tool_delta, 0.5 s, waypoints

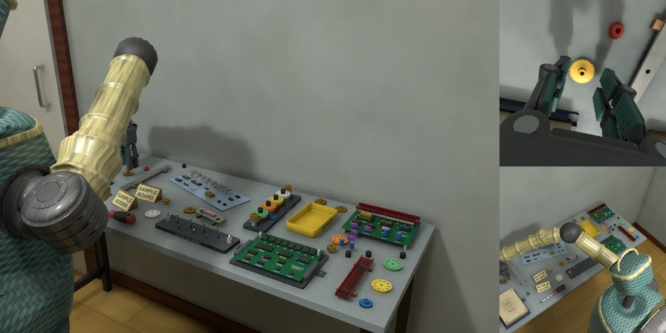R -472 666 1673, 0 100 1, 83 1 -56, 44. Base. Camera 715, 0 38 93, 100 0 0

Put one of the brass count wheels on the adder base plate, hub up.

R500499523501500500484 B500500500
